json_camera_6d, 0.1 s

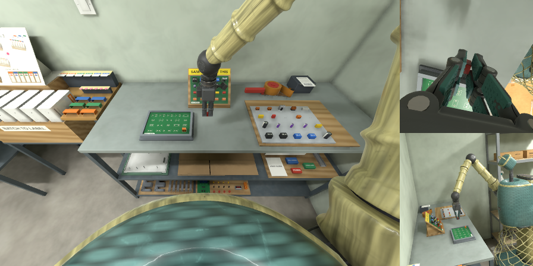R 37 -104 679, 2 65 76, 0 76 -65, 11. Base. Camera 554, 0 -65 -76
{"arm": {"position": [0.037, -0.104, 0.679], "rotation": [1.000, -0.013, -0.010, 0.004, 0.756, -0.654], "gripper": 0.011}, "base": [0.000, 0.000, 0.000]}

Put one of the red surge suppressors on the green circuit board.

{"arm": {"position": [-0.014, -0.100, 0.676], "rotation": [1.000, -0.008, -0.005, 0.003, 0.758, -0.653], "gripper": 0.000}, "base": [0.000, 0.000, 0.000]}
